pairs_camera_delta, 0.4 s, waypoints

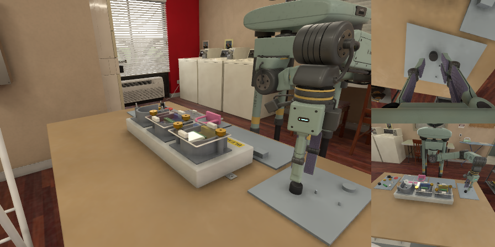R 242 95 443, 3 94 34, 67 -27 69, 37. Base. Camera 309, -3 -94 -34

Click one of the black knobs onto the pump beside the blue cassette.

position x=+1 y=+33 z=+13 rotation rx=+0.1 ry=+0.2 rz=-0.5 grip=+1
